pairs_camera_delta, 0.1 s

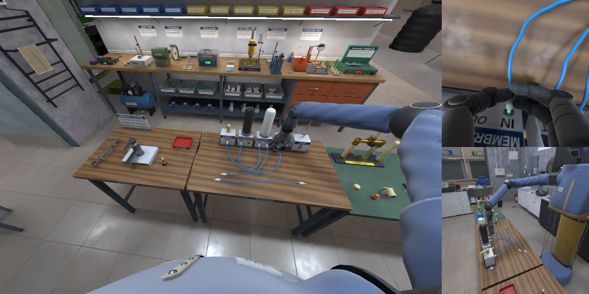R 414 23 1085, 1 62 78, -100 -3 4, 0, tips 0 -19 160, 15 2 160, -15 5 161. Base. Camera 859, 0 -68 -74

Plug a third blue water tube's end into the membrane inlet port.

position x=+0 y=-2 z=+2 rotation rx=+0.1 ry=+0.0 rz=-0.1 thumb thumb_x=+0 thumb_y=+24 thumb_z=-17 index index_x=+0 index_y=-16 index_z=-12 middle middle_x=+0 middle_y=-20 middle_z=-14 | base forward=+0 left=+0 turn_left=+0.0
